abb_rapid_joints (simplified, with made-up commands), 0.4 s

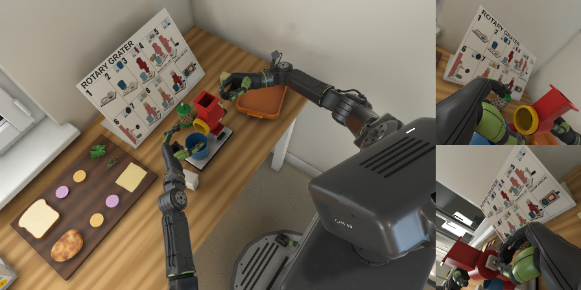R joints 24 42 -17 52 139 -67 -11, 532 -318 136, 1 100 0, 100 -1 -8, 20, tips 15 29 124, 24 64 125, 5 62 125, -10 43 56, -22 42 51. L joints 31 14 -49 81 70 -14 42, 535 -113 147, 0 -98 -19, -100 1 -4, 81, tips 16 2 125, 24 -95 126, 6 -95 125, -10 -40 66, -21 -39 60. Torso joints 430. Base. Camera 132 189 1003, 32 -34 -88, -80 -59 -6
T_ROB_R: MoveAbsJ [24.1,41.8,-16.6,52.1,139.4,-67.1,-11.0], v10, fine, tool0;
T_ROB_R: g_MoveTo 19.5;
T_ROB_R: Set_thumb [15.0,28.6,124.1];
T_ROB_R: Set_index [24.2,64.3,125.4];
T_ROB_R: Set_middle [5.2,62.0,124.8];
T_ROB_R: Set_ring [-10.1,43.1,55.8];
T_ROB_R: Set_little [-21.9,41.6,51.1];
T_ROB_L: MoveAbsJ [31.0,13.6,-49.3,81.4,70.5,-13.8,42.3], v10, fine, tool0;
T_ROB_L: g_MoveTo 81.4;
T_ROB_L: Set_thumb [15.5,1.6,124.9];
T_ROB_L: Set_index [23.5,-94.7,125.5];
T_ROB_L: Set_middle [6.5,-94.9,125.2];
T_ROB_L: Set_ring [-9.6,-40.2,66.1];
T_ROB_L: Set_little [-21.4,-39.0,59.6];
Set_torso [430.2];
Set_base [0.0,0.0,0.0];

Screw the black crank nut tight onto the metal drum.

T_ROB_R: MoveAbsJ [23.7,41.9,-16.6,52.9,139.4,-66.6,-10.8], v10, fine, tool0;
T_ROB_R: g_MoveTo 4.5;
T_ROB_R: Set_thumb [18.4,55.1,114.1];
T_ROB_R: Set_index [21.2,47.3,119.4];
T_ROB_R: Set_middle [6.2,51.0,119.8];
T_ROB_R: Set_ring [-10.0,42.7,55.7];
T_ROB_R: Set_little [-21.5,41.4,51.3];
T_ROB_L: MoveAbsJ [30.9,13.7,-49.1,81.7,70.1,-14.0,42.5], v10, fine, tool0;
T_ROB_L: g_MoveTo 81.3;
T_ROB_L: Set_middle [6.5,-94.7,125.2];
T_ROB_L: Set_little [-21.2,-39.1,58.9];
